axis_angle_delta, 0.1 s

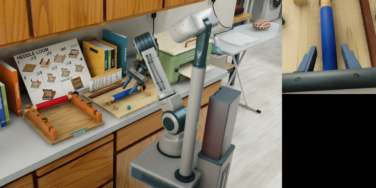R 492 -221 56, 29 56 -78, 96 -20 21, 49. Base. Camera -545 1293 1017, 47 -75 -47, -83 -55 5

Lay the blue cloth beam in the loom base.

position: 0.5 0.7 -1.7; rotation: -0.38 0.35 -0.86 0.1
